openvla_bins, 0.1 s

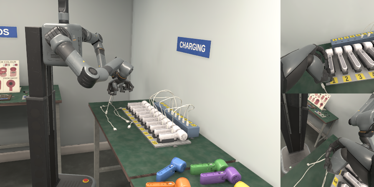R -188 13 1721, -16 98 12, -56 -19 80, 0, tips 17 38 108, 24 50 109, 6 44 70, -13 40 62. L -99 -6 1924, 17 98 -11, -84 8 -54, 16, tips 17 -24 108, 26 -68 109, 6 -44 75, -13 -40 66. Base. Camera 627, 5 -97 -25

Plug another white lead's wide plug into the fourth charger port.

136 113 127 124 133 132 1 128 128 128 128 128 128 128 128 127 128 128 128 128 128 128 128 128 128 42 128 128 128 128 128 128 128 128 128 128 128 128 128 128 128
